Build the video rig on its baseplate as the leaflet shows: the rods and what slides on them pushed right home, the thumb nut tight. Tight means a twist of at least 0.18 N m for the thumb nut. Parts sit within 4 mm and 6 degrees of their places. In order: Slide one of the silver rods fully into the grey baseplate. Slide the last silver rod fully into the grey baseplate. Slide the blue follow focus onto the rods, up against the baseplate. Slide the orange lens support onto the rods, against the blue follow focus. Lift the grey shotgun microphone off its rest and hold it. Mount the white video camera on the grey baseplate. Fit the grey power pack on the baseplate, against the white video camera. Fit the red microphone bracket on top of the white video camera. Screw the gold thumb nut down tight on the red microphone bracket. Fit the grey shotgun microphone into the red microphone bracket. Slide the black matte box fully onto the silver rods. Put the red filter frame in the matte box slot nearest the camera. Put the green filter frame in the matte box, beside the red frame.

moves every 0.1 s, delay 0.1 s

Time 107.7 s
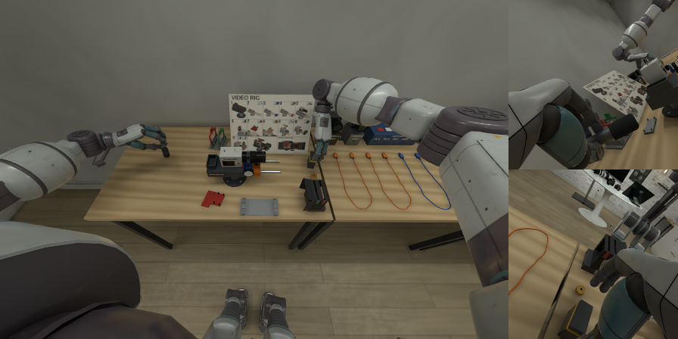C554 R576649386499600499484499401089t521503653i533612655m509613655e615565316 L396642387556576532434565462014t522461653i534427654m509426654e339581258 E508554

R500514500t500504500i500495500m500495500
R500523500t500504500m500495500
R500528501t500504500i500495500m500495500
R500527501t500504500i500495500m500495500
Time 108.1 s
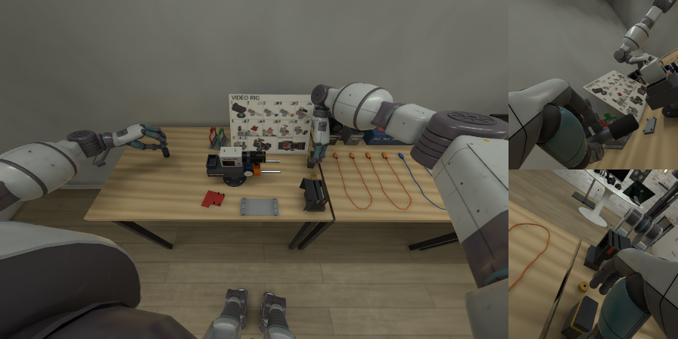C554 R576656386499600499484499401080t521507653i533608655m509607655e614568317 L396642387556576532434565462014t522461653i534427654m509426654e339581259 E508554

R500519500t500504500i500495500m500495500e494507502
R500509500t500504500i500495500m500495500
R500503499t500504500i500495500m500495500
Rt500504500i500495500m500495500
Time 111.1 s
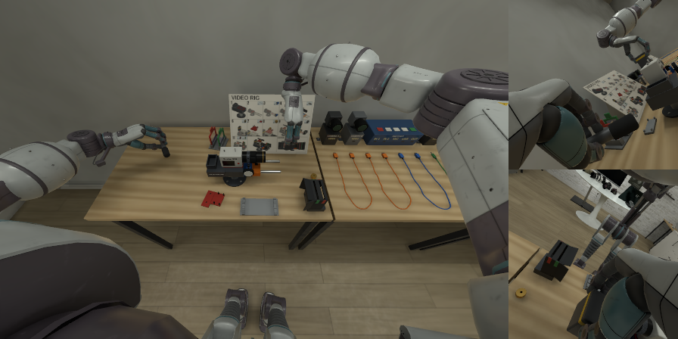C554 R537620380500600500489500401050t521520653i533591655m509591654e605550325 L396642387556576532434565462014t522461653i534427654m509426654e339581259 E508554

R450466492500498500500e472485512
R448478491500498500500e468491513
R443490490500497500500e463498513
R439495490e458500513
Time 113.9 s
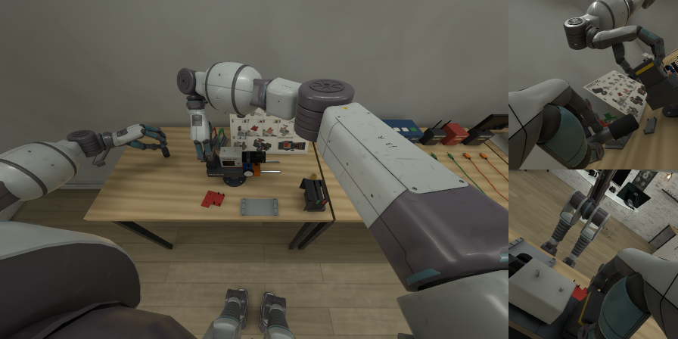C554 R455631366500600499500499400050t521520653i533591655m509591654e541561334 L396641387556576532434565462014t522461653i534427654m509426654e339581258 E508554

hold
R500506500
R500513500
R500514500t504534492
R500510500e498502499
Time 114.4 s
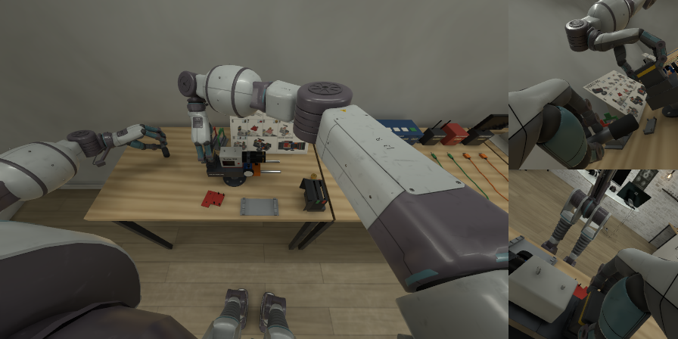C554 R455634366500600499500499400050t521520653i533591655m509591654e541562334 L396642387556576532434564462014t522461653i534427654m509426654e339581259 E508554

R500505500
hold
hold
hold
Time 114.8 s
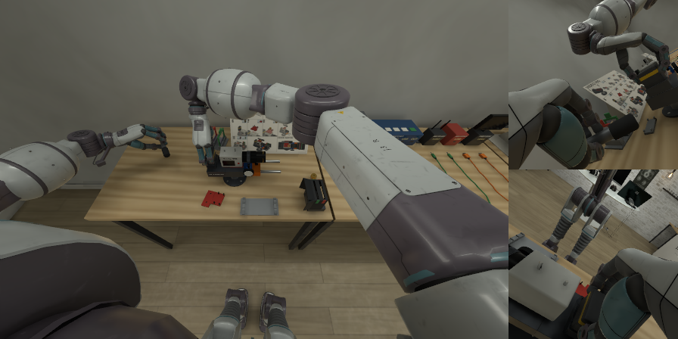C554 R455636366500600500500500400050t522520653i533591655m509590654e540563334 L396642388556576532434565462014t522461653i534427654m509426654e339581259 E508554

Rt503526495i499487498m499487497
Rt501509499i500495499m500496499
Rt500499500i500501500m501500500
Rm500501500
Ri500501500
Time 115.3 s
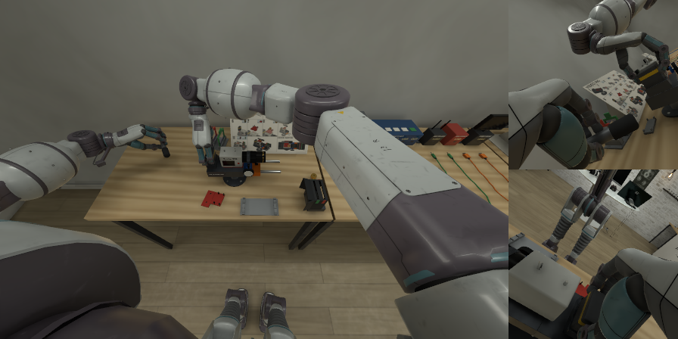C554 R455636366500600500500500400052t522519653i534591655m509591655e540563334 L396642387556576532434565462014t522461653i534427654m509426654e339581259 E508554

Rt500500499i500501500m500501500
Rt500498500i500503500m500503500
Rt500495500i500507500m500508500
Rt500493500i500509500m500510500
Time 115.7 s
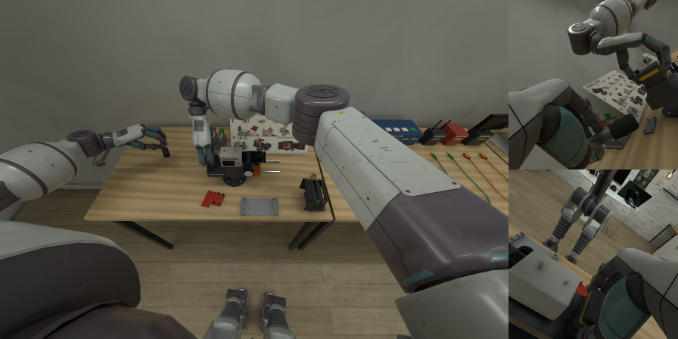C554 R455637366500600500500500400056t522517653i534594655m509594655e540563334 L396642387556576532434565462014t522461653i534427654m509426654e339581258 E508554

Rt500497500m500507500
Ri500503500m500502500
R500497500t500501500
R500490500t500501500
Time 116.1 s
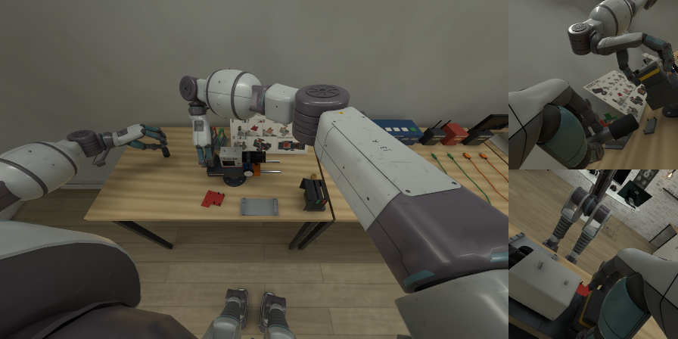C554 R455637366500600500500500400070t522512653i534602655m509603655e540563334 L396642387556576532434565462014t522461653i534427654m509426654e339581259 E508554

R500482500
R500474500
R500473499e504485503
R500477500e503486503
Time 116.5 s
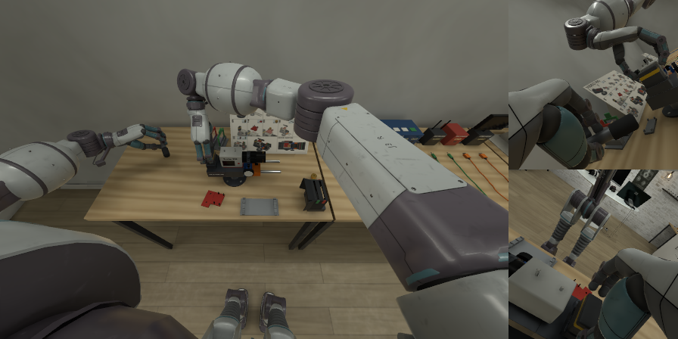C554 R455630366500600500500500400069t522513653i534602655m509602655e541560334 L396642387556576532434565462014t522461653i534427654m509426654e339581259 E508554

R500486500e501492502
hold
hold
R500500500
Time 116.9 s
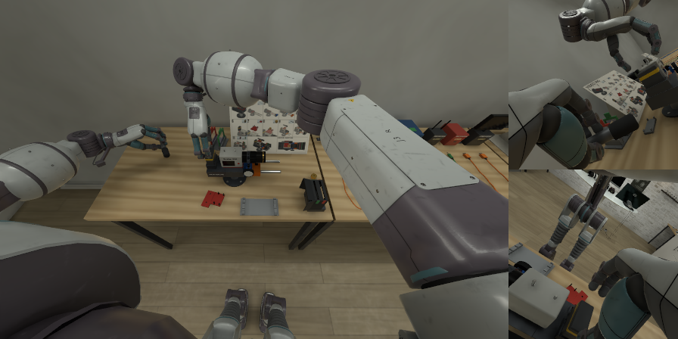C554 R455623366500600500500500400069t522513653i534602655m509602655e542556335 L396642387556576532434565462014t522461653i534427654m509426654e339581258 E508554

hold
Ri500501500
Rt500495501i498507501m499489497
Rt500485501i494514501m498468479
Rt500478500i492519500m499459457
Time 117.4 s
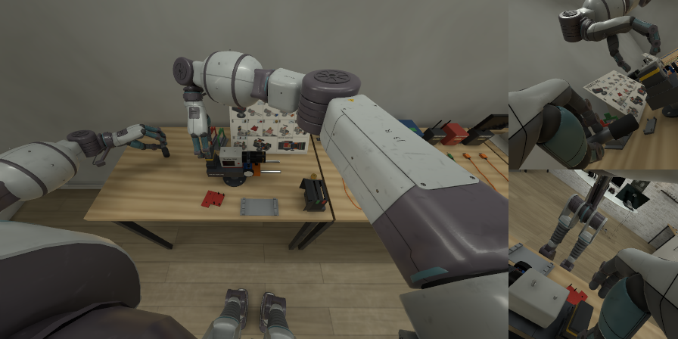C554 R455623366500600500500500400070t521510654i532607655m509594652e542556335 L396641387556576532434565462014t522461653i534427654m509426654e339581258 E508554

Rt500481498i491515498m500470451
Rt500488498i493511497m501486468
hold
Ri499506498m501498492
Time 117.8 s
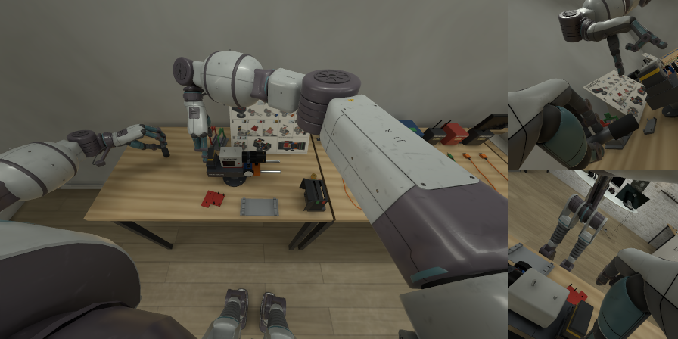C554 R455623366500600500500500400083t521487652i522626654m508555600e542556335 L396642387556576532434565462014t522461653i534427654m509426654e339581258 E508554

hold
R500499498500502500500t500506502i500496502m500500496
R499497496500506500500t500510502i500492502
R498494492500512500500t500512501i500490501
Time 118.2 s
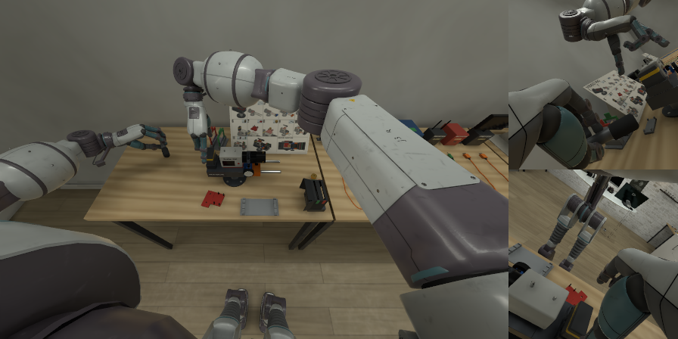C554 R455622365500600500498500400080t521490653i522626654m508554593e543556335 L396642387556576532434565462014t522461653i534427654m509426654e339581258 E508554

R497491486500520501500t500510500i500490501e527500501
R497489481500526501500t500509499i500490500e538499501
R497487478500531501500t500509500i500490500e543499500
R496490476500533501500t500509499i500490499e546500499
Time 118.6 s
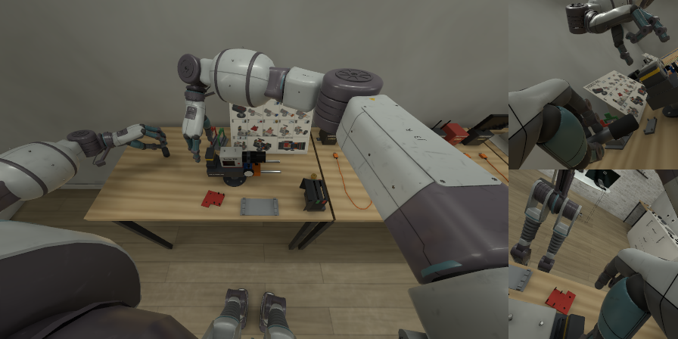C554 R453619359501600500467501406059t522504653i522612655m508554593e553556336 L396642387556576532434565462014t522461653i534427654m509426654e339581258 E508554

R495492476500534502500t500509495i500490493e546498497
R495498476499534502500t501509492i500495497e542499495
R496504478499532502500t500503496i500496493e537499494
R496516479499529502500e532501494
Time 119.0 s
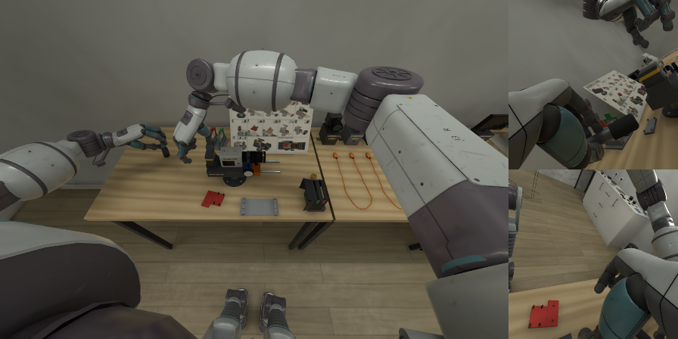C554 R451616349501600501426501433041t522516647i522601650m508554593e571554335 L396641387556576532434565462014t522461653i534427654m509426654e339581259 E508554

R496531479500529502500t500501498i500499499
R496542479500529501500t499502497i500500499
R496548480500528501500t500502497e514504496
R496550480500527502500e507503498
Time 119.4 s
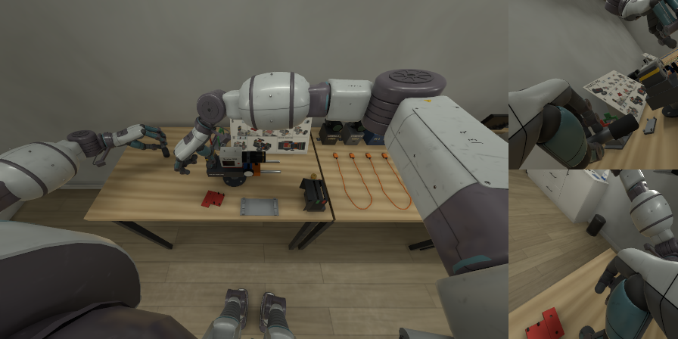C554 R450630340502600500405502469039t522517645i522599646m508554593e581555333 L396642387556576532434565462014t522461653i534427654m509426654e339581258 E508554

R497548481500526502500e503508498
R497546481500525501500e501522497
R497545482501523501500
R497546483501521501500
